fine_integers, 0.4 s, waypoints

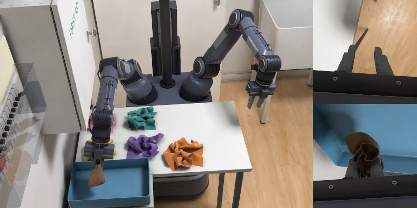R 733 -313 964, 46 -20 -87, 4 98 -21, 14. L 435 361 1000, 0 -17 -99, -17 97 -17, 34. Base. Camera 1709 -53 2169, -75 -1 -66, 3 100 -5
73268,-31271,96409,-214,26478,-2903,1447,43458,36116,100023,2683,-31037,2673,3376,0,0,0

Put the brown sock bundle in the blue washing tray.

73692,-34753,93835,158,26328,-3296,1268,43465,36127,100015,2682,-31033,2679,3376,13,5,0
